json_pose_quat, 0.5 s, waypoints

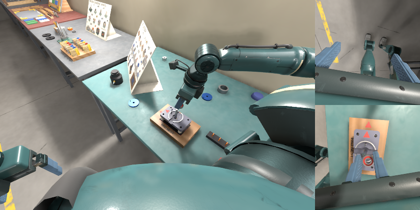R 357 -290 147, 21 13 -97, 55 -83 1, 24. L 318 201 154, -1 0 -100, 0 -100 0, 110. Base. Head -30 48. Camera 98 -39 526, 58 -33 -74, -50 -87 0
{"right": {"position": [0.357, -0.290, 0.147], "rotation": [0.033, -0.950, -0.286, -0.119], "gripper": 0.024}, "left": {"position": [0.318, 0.201, 0.154], "rotation": [0.001, -1.000, -0.001, 0.004], "gripper": 0.110}, "base": [0.000, 0.000, 0.000], "head": [-0.524, 0.838]}

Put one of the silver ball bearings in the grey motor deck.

{"right": {"position": [0.357, -0.276, 0.145], "rotation": [0.035, -0.945, -0.303, -0.119], "gripper": 0.000}, "left": {"position": [0.318, 0.200, 0.154]}}
